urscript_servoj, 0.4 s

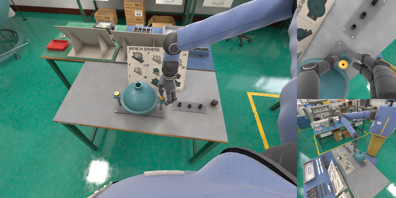R joints 96 45 -121 122 -65 -10 -33, 596 -236 156, 0 1 -100, -96 -29 0, 42, tips 0 -36 177, 15 30 178, -15 29 178. Torso joints 866. Head -13 55. Camera 128 -24 870, 55 -13 -82, -23 -97 0
servoj([1.6833, 0.7782, -2.1076, 2.1289, -1.1327, -0.1672, -0.5711])
rq_move(184)
set_thumb([0.000, -0.036, 0.177])
set_index([0.015, 0.030, 0.178])
set_middle([-0.015, 0.029, 0.178])
set_torso([0.866])
set_head([-0.2329, 0.9613])

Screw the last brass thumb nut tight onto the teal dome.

servoj([1.6859, 0.7341, -2.1202, 2.1069, -1.1164, -0.1630, -0.7935])
rq_move(201)
set_thumb([0.000, -0.029, 0.176])
set_index([0.015, 0.026, 0.178])
set_middle([-0.015, 0.026, 0.178])
set_torso([0.868])
